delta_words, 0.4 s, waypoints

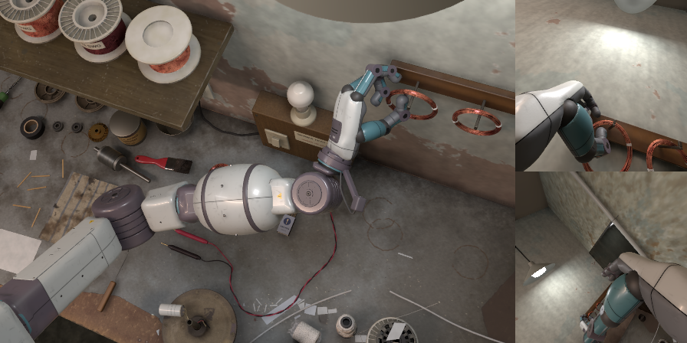R -57 626 -252, -10 17 98, 97 -21 14, 119, tips 21 -14 152, 30 130 154, 6 130 155. L 126 949 527, 86 2 52, 30 79 -54, 13, tips 24 -34 133, 26 -82 135, 8 -54 93. Camera 1417, -13 92 37, 99 14 0

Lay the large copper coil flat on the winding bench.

R right 0 L near 3 close 7t500495500i501505500m500500500
